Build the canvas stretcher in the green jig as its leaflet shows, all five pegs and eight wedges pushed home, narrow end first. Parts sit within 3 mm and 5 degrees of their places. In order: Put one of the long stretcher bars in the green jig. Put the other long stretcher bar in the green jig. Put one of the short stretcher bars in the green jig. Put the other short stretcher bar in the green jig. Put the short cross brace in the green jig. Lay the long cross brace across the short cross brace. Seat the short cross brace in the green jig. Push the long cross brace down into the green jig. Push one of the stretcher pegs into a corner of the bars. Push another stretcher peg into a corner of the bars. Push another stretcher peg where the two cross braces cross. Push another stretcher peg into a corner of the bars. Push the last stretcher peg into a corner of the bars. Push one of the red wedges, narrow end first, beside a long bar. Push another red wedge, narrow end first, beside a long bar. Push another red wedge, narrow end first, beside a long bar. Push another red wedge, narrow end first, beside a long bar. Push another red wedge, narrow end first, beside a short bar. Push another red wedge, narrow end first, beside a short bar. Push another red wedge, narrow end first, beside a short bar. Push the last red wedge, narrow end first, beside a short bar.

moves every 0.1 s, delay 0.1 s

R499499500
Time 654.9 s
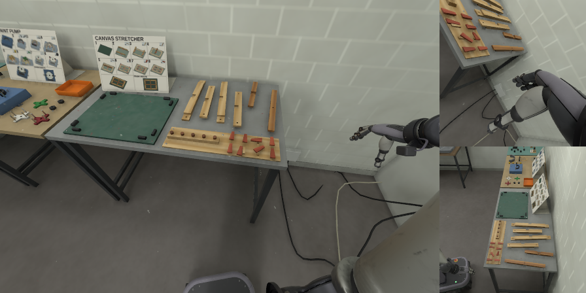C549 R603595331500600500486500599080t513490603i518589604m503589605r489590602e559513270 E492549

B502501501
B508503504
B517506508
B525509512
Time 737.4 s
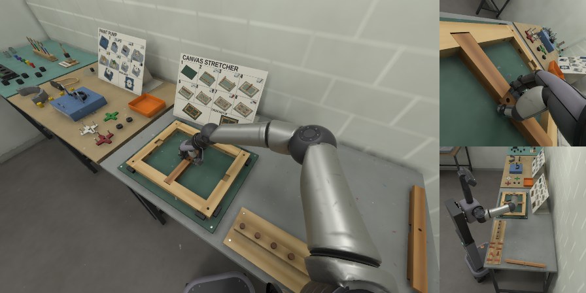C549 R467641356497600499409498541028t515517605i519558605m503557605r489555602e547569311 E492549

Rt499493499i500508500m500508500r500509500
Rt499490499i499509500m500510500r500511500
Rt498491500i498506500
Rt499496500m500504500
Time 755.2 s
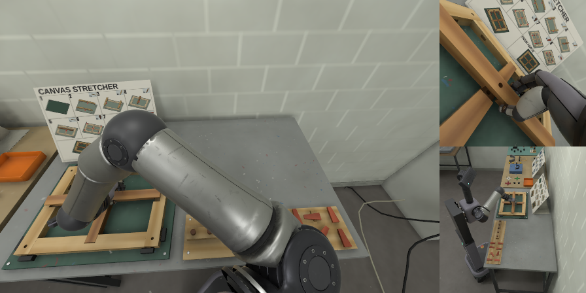C548 R410637318494599516488484598023t511520604i518556605m503556605r489556602e469545295 E457548

R501506498
R501506497t504538482i499477490
R501506495499500500500
R500506494
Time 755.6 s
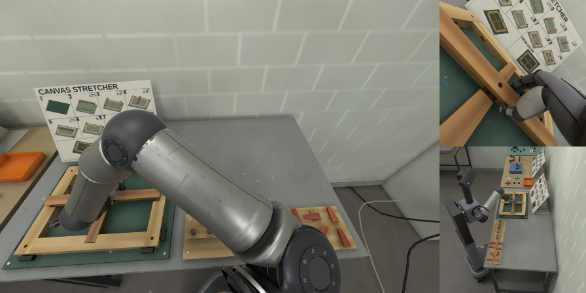C548 R410638318492598515487484598023t512519604i523555605m504556605r489556602e468545295 E457548

R500501494i492477490m500490497
R499501493
R499502494495499500500
R500503496490499499500
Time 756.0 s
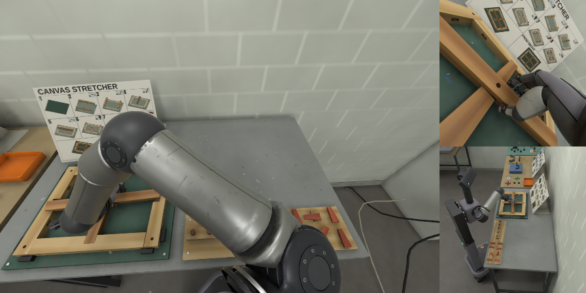C548 R410638317492599515488484598024t512519604i523555605m503556606r489556602e469545294 E457548

R500503498489499499500t504539482i494475489m501489496r501493497
R500504499490499499500
R500504499492500500500
R500505501494500500500t504538482i501478491r501494498
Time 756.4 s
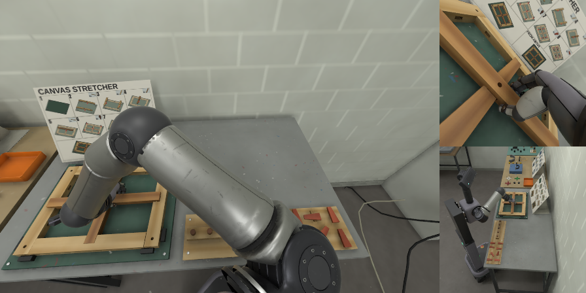C548 R410639316493600506488493599023t512520604i516556605m504556606r490555602e471545297 E457548

R501505501496500500500
R501507501
hold
Rm500490496r500495499
